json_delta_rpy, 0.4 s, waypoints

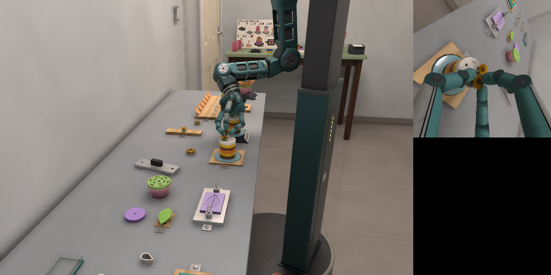R 121 290 105, -22 81 -55, 77 49 41, 15, tips 0 -19 152, 7 4 147, -17 10 152. Base. Camera -411 1268 560, 49 -78 -40, -85 -53 -1

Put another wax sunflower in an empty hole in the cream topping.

{"arm": {"position": {"x": 1.4, "y": 0.7, "z": -5.5}, "rotation": {"roll": 0.0, "pitch": -0.1, "yaw": 0.0}, "grip": 0.00, "thumb": {"thumb_x": 0.0, "thumb_y": 6.8, "thumb_z": -3.2}, "index": {"index_x": -0.1, "index_y": -0.3, "index_z": -0.2}, "middle": {"middle_x": 8.0, "middle_y": -7.0, "middle_z": -4.0}}, "base": {"forward": -0.1, "left": 0.0, "turn_left": 0.0}}
